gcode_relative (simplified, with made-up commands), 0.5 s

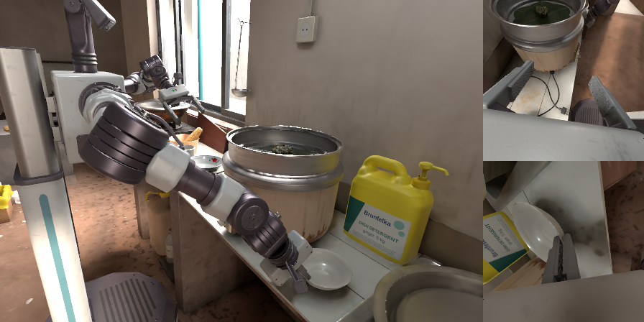R 388 -657 30, 61 -8 -79, -78 10 -61, 3. L 372 -35 334, 16 -83 -53, -98 -7 -20, 104. Camera -51 -979 516, 55 76 -34, 82 -57 4

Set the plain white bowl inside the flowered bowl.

T1 G91 G1 X-18.2 Y5.6 Z60.5 A0.0 B0.0 C0.0 S0.1
